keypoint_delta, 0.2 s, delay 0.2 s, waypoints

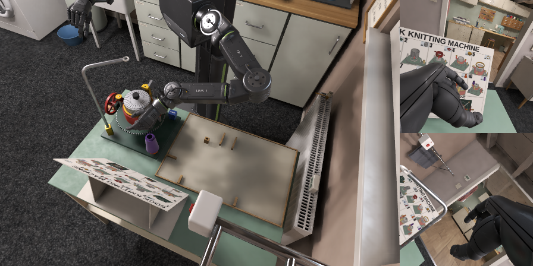R -394 526 759, -17 82 -55, 8 -55 -83, 29, tips 13 11 105, 13 68 106, 5 37 62, -8 33 55, -18 33 50. L -233 739 531, -82 56 12, 16 1 99, 30, tips 13 -10 105, 13 -69 105, 6 -37 62, -8 -34 55, -18 -32 50. Base. Camera 981, 3 83 55, 100 -4 0

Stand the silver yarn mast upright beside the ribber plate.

R498500501501497496500502503t500501500i500500500m500500498r500501499l500500500 L521495507492501476508502466t500500500i500500500m500500500r500499499l501500499 B500500499
